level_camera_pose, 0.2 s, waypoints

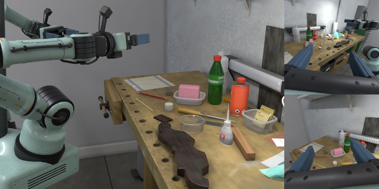R -34 175 1000, 56 7 83, 83 -14 -55, 94. L -320 217 1352, 81 7 -58, -58 3 -81, 94. Camera 485, -1 34 94, 100 2 0
R492544500556507583583486445094 L420554588581507442442503419094

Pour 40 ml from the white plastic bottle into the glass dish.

R497543509556507583583486445094
